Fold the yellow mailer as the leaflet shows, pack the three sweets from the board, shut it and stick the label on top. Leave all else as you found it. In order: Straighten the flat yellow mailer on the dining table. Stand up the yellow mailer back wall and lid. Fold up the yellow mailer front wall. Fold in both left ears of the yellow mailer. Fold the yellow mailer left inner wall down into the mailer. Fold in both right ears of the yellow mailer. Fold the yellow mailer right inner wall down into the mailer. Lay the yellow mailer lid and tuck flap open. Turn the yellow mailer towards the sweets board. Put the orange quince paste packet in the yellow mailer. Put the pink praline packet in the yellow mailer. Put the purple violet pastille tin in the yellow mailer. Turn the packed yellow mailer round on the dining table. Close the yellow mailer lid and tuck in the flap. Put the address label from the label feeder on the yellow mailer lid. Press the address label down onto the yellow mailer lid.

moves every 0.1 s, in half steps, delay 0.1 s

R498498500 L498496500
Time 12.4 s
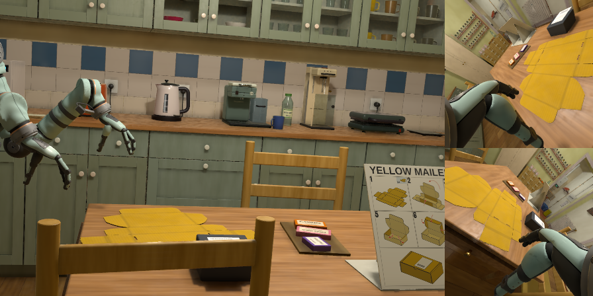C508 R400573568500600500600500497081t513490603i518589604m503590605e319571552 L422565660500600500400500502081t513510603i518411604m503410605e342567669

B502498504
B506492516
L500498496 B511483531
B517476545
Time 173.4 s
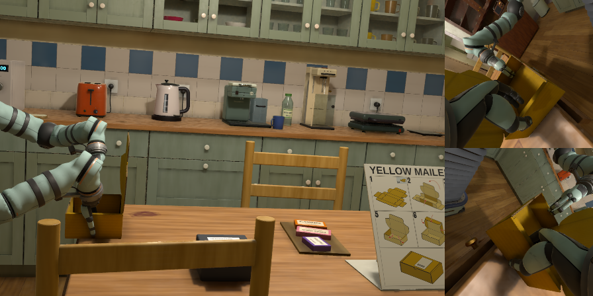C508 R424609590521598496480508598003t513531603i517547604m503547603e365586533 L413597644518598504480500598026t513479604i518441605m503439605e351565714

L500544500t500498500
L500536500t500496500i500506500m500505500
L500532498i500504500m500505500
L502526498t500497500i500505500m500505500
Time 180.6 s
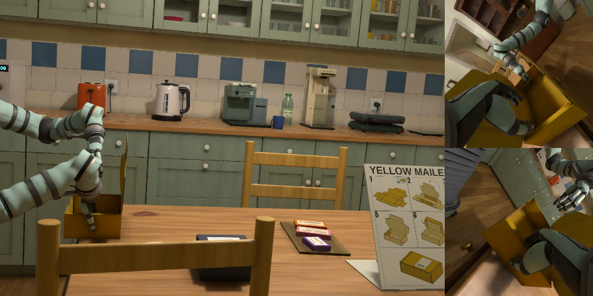C508 R424606590519598505481499598003t512532603i518548605m504548604e364586531 L412580642518598487466519592042t512488604i518433606m503433606e349561718

L496460492476482503500t500507500i500493500m500494500
L496460492474484501500t500501500i500499500m500499500
L502458492474484499500t501506500i500494500m500494500
L508454494474484499500t501502500i500498500m500498500
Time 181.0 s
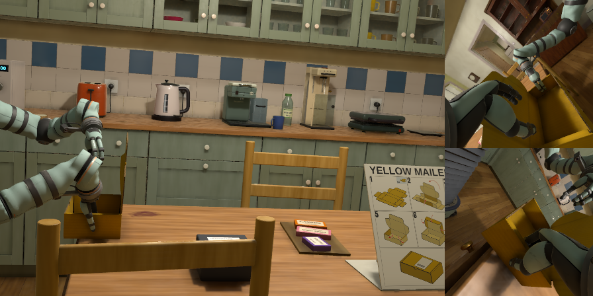C508 R424606590519598505481499598003t512532603i518548605m504548604e364586531 L411571640519594471454535582051t512492604i518429606m503429606e346562720

L512450494472488499500t500507500i500493500m500493500e496518494
L518446496470488495500t500502500i500498500m500498500
L522444497470488495500t500507500i500494500m500493500
L520444495472488495500t500503500i500498500m500498500
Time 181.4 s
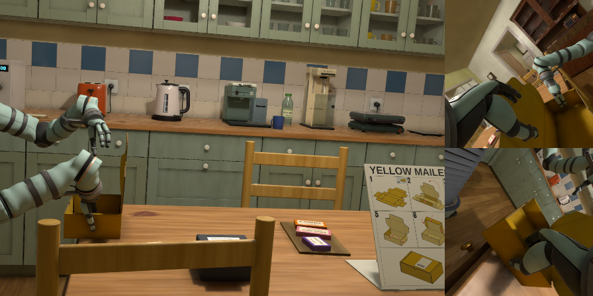C508 R424605590519598505481499598003t512532603i518548605m504548604e364586531 L415559639525585454447552567061t513497604i518424606m503424606e345565720

L522448497474488495500t500508500i500493500m500493500
L526454499476488497500t500503500i500497499m500497499
L544466503482482500500t500506499i500494499m500493499
L560480508488476502500t500503500i500497500m500497500
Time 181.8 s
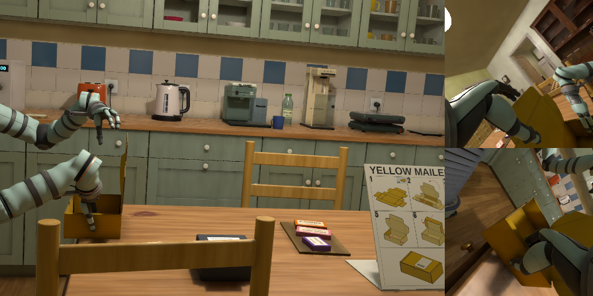C508 R424605590519598504481499598003t512532603i518548605m504548604e364586531 L421549638531574441443564551073t513504605i518418606m503418605e346567718

L560490510494478502500t500504499i500496499m500496500
L548500507496482500500t500501500i500499500m500499500
L532518503498486498500t500501500m500499500
L516534500498494498500
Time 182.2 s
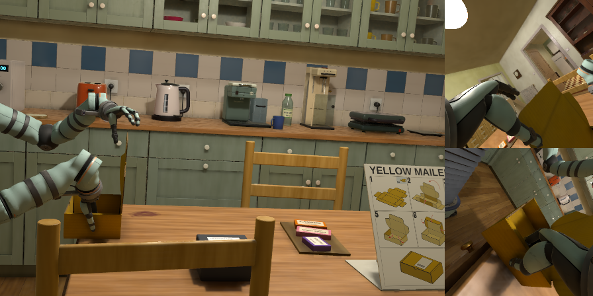C508 R424605590519598505481499598003t512532603i518548605m504548604e364586531 L433548640539572443435566538081t512507604i518414605m503414605e350566713

L508536496492508500500
L506530496482520504500t500499500i500501500e496524484
L506524496476526507500e503526474
L504522496478526507500t500498500i500501500m500501500e507528466
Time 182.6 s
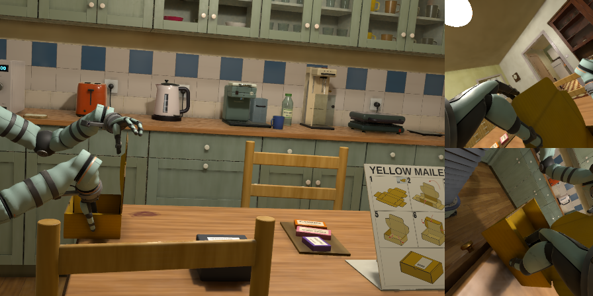C508 R424605590519598504481499598003t512532603i518548605m504548604e364586531 L435555639533566433438569537081t512507604i518414605m503414605e349571711

L500512494488520496500e505524468
L494504494500516482500i500501500m500502500
L490502494511512474500
L490500494515508468500t500499500i500501500m500502500
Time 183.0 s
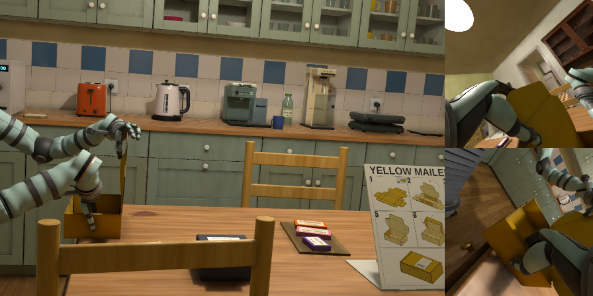C508 R424605590519598505481499598003t512532603i518548605m504548604e364586531 L435558638526561425449575542078t513506604i518416605m503415605e350576705

L490496494517506466500i500501500
L488496492517508468500t500498500i500502500m500502500
L488498492517508468500
L490498494517508468500t499498500i500501500m500502500
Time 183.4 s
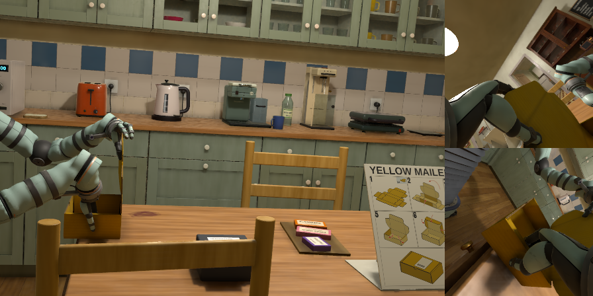C508 R424605590519598504481499598003t512532603i518548605m504548604e364586531 L433558637537562431471579554076t514505604i517417605m503417605e350579702

L490500494517512470500t498494501i500503501
L488504494517518472500t497489501i501506501m500502500
L488504496517522474500t496487502i501508502m500503501
L488504496517522474500t496487501i501509501m500503500
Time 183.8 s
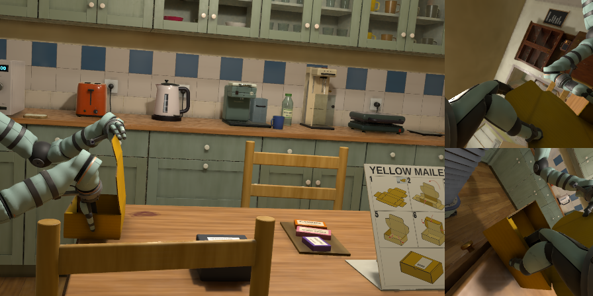C508 R424605589519598504481499598003t513532604i518548605m504548604e364586531 L430558636544561434494575565070t518501605i516418605m503419605e350580701

L490506496521520477500t495488500i501510501m500504500
L492508494527518479500t495489500m500504500
L494510492531514479500t495493500i501508501m500504500
L494510492531512479500t494497500i501504500m500502500
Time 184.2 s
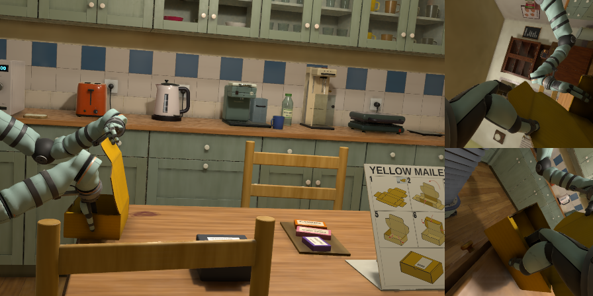C508 R424605590519598504481499598003t514532604i518548605m504547604e364586531 L428560635545564438516563576054t519490606i516425606m503424605e352577701

L494508494529510477500t494501500i501501500m501500500
L494510494525504475500t493507500i502498500m500498500
L494512494519498469500t493511499i503496500m500497500
L496514494513494464500t492511499i503497500m500498500
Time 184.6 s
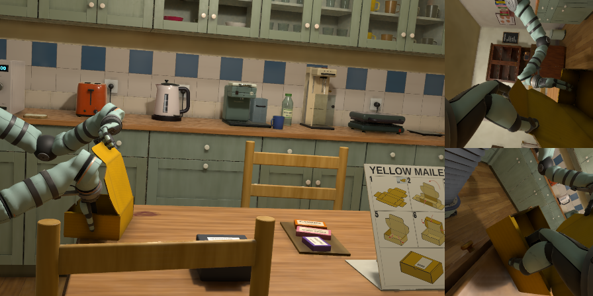C508 R424605589519598504481499598003t514532604i518548605m504547604e364586531 L427561634555565448529544585053t520490606i514425606m503424605e354574702

L496512496509492464500t491511498i504497500m500498500
L496512496509492464500t490510498m500499500
L498514496511492462500t488510498i505498500
L498514496509492464500t488509498
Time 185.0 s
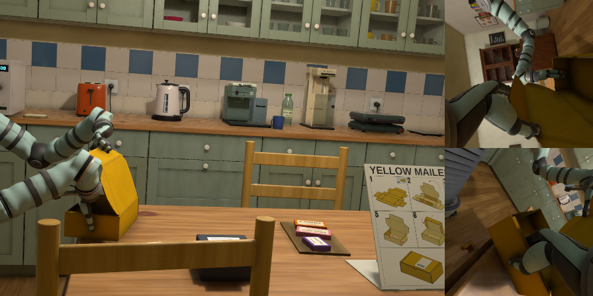C508 R424605589519598504481499598003t515532604i518548605m504546604e364586531 L426563634573551455534530589063t518497605i515423606m503422605e348581701

L492508498507494472500t488507498i506498499
L484502502507496480500t489506498i505497499
L468490509506496490500i505496499
L452482515504498498500t495500500i504499500m500501500
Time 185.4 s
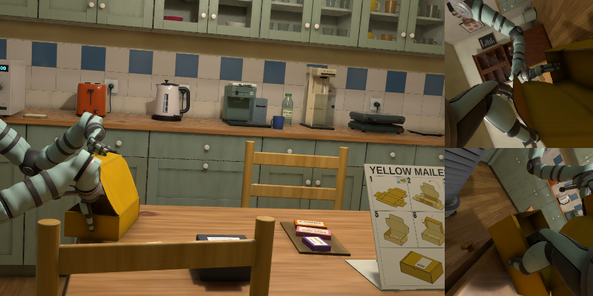C508 R424605589519598504481499598003t515532603i518549605m504546604e364586531 L423564634584538460534520592069t510504603i517422605m503422605e343588700

L456486513504496510500t504492502i500505501
L468492507505494522500t506486502i499510501m500503500
L478498501509490530500t505487502i499509501m500503500
L482502502509488532500t503489500i500508500m500504499e517466520
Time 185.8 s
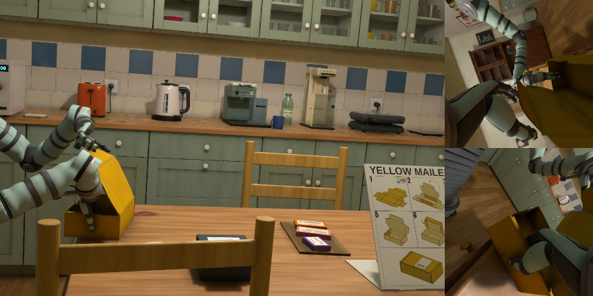C508 R424605590519598505481499598003t515533603i518549605m504547604e364586531 L415562637581548466528520594058t511495605i517426605m503424605e340586707

L484504502509488534500t501503500i501498500m500501500e520466517
L484504500509490534500t501505499i501497500
R498512498498498502500 L484504500509490534500
Rt503528486m500492496 L484502500509488534500
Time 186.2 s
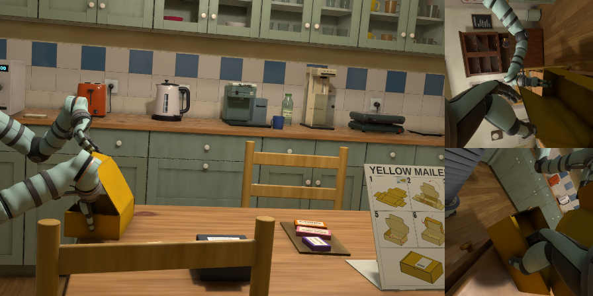C508 R424605590520598505481499598003t515533603i518549605m504547604e364586531 L411563638568570477514519597056t512494605i517427606m503425605e344578711

R500508498 L484502500509488534500t500497500i501503500m500502500
R498506498 L484504500509488534500t500491500i501507500m500504500
R498502498 L484504500509488534500t501485499i501512499m500506499
R498500498 L486504502507490532500t500502500i501502500m500501500
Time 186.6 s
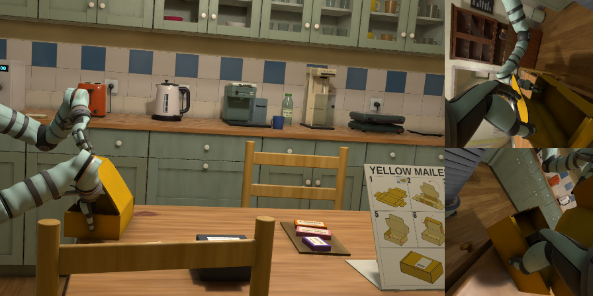C508 R424605590519598505480499598003t515533604i518549605m504547604e364586531 L407565638549586488500514599050t513490605i516427605m503428605e349567715

R498500498 L490502502505494520500
Li502496500
L496498498502500502500i502497500
hold
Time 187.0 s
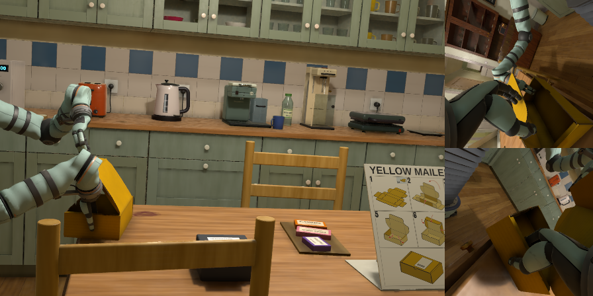C508 R424605590519598505480499598003t515533604i518549605m504548604e364586531 L405566639538592492494511599052t513493605i517429605m503428605e351561716

L500500498500500500500i501498500
hold
hold
L510486502496498500500t500501500i501498500m500499500
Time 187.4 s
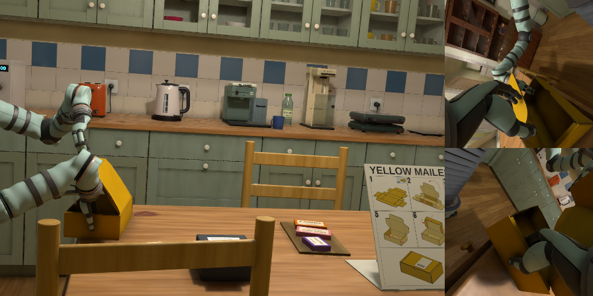C508 R424605590519598505480499598003t515533604i518549605m504548604e364586531 L405566638538592492494511599054t513494605i518428605m503428605e351561716

L520472505494496498500i501497500m500498500
L522466507492494498500t500501500i500497500
R498500500 L522466507492494500500t500502500i500496500m500498500e510496492
L520464509t500502500m500498500
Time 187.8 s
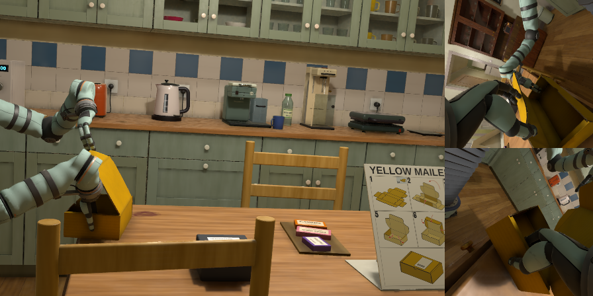C508 R424605590519598505480499598003t515533604i518549605m504548604e364586531 L409560640538592489491516598057t513495605i518424605m503426605e352559716

L516464508498498498500t500503500i500498500m500498500
L504470508m500498500
L492476508t500503500m500498500
L478482507m500498500
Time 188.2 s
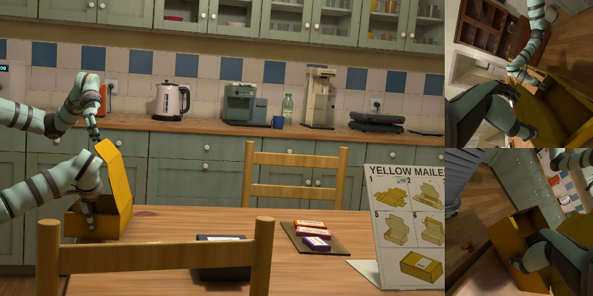C508 R424605590519598504480500598003t515533604i518549605m504548604e364586531 L412553642539591488489517598062t513497605i518422605m503424605e354556715

L470488507i499501500
L478494505
L490496502
L496496500
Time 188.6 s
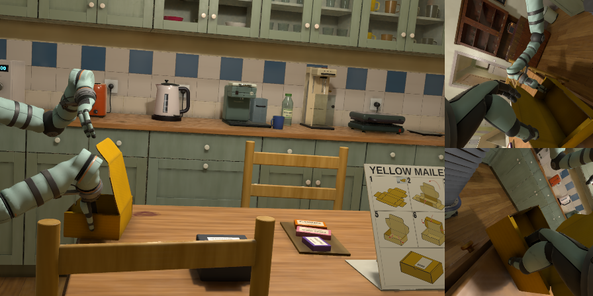C508 R424605590519598504480500598003t515533604i518549605m504548604e364585531 L407551643539591488489517598064t512499605i518423605m503423605e352554718

hold
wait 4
L496498498
hold
hold
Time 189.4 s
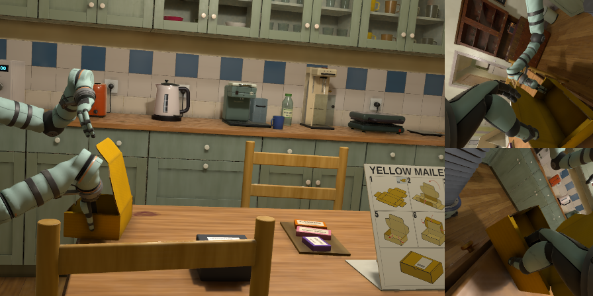C508 R424605590519598504480500598003t515533604i518549605m504548604e364585531 L407551643539591488489517598064t512499605i517423605m503423605e352554719

hold
L500494494492488498500t500499500i500502500m500501500
L502492488484474498500t500493501i500506501m500503500
L502492486480470497500t500499500i500502500m500501500
L504494486482470498500t500491500i500507500m500503500e496528490
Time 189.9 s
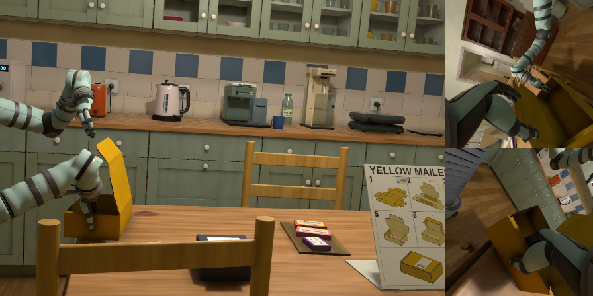C508 R424605590519598504480500598003t515533604i518549605m504548604e364585531 L407551642541590487480523595061t513498605i517425605m503423605e351556719

L504494484482470498500t500502499i501500500
L502494484482470496500t500499500i500502500
L502492484482470496500t501490499i500507499m500506499
L502492484482470498500t500499500i500501500m500501500
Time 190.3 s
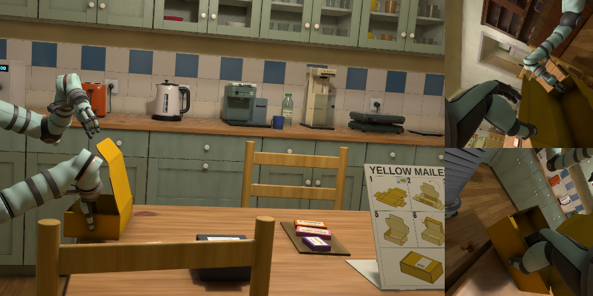C508 R424605590519598504480500598003t515533604i518549605m504548604e364585531 L409550638547587484460537584055t513495605i518428606m503426605e350561717

L502494486482470498500t500492500i500505500m500503500
L502494486480472495500t500502500i500498500
L502492484482472496500
L502492484482470496500t500502500i500499500m500502500
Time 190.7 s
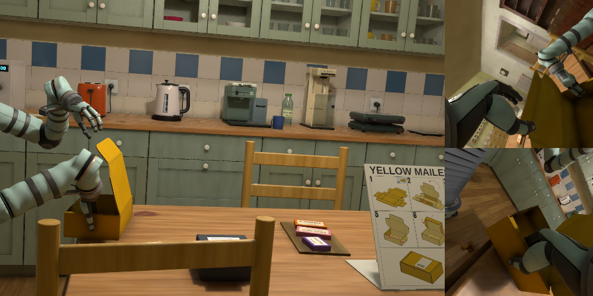C508 R424605590519598504480500598003t515533604i518549605m504548604e364585531 L410549635552584483443549566045t513488605i518433605m503429605e351566713

L504492484482470496500
L502494484482470498500t500498500i500502500m500503500
L502494484482470498500t500496500i500502500m500501500
L502492484482470496500t500489499i500507500m500503500
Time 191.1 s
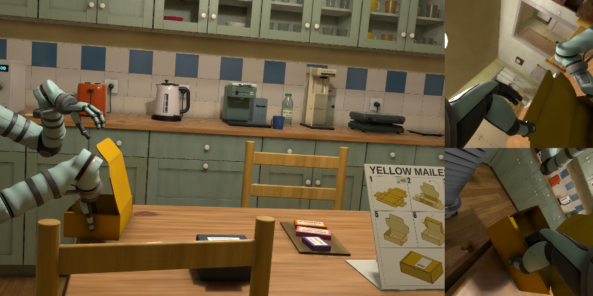C508 R424605590519598504480500598003t515533604i518549605m504548604e364585531 L411547632558580484432558544046t513490605i518432605m503431605e354571705

Rt503527485m500491495 L502492484482470496500t500498500i500502500m500501500
L502492484482470498500t500491498i500507499m500505499
L504492484482470498500t500502500i500499500m500502500
L504494484482472496500t500501500i500501500m500502500
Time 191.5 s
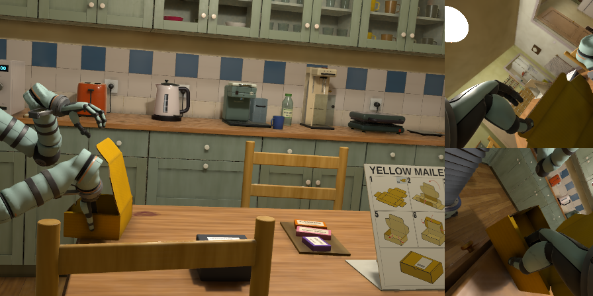C508 R424605590519598504480500598003t515533604i518549605m504548604e364585531 L412546629563577487426564518035t513483604i518437605m503434605e356577692

L506500488486478496500t500501500
L510506492492484498500t500493499i500505499m500502499
L516514494496492500500t500498500i500503500m500504500
L518520496t500494500i500504500m500503500
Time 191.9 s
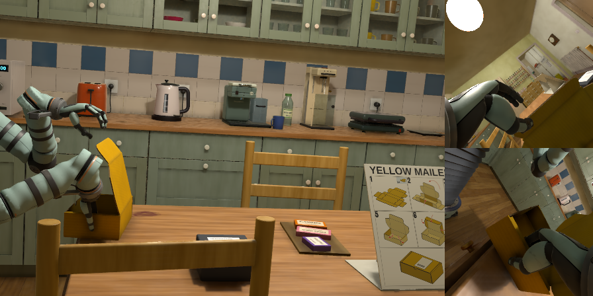C508 R424605590519598504480500598003t515533604i518549605m504548604e364585531 L415547626567574491426567498032t513482604i518438605m503436605e356581682

L520522499t500501501i500500501m500501501
L520520499t500498501i500503501m500504501
L518520496t500498500i500504500m500505500
L514518496m500505500
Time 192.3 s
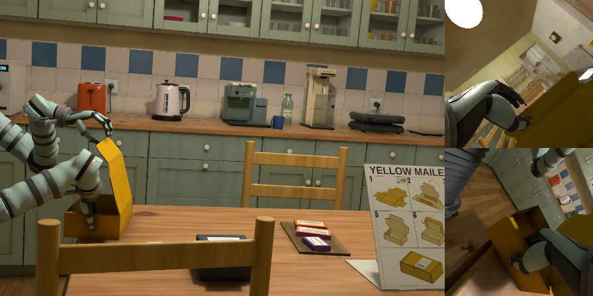C508 R424605590519598504480500598003t515533604i518549605m504548604e364585531 L420552625567574491426567497026t513479604i518441606m503439605e356581684

L508508500t500493499i500505499m500502499
Lt500499500i500501500m500502500
Lt500495499i500504499m500502499
Lt500501500i500501500m500502500
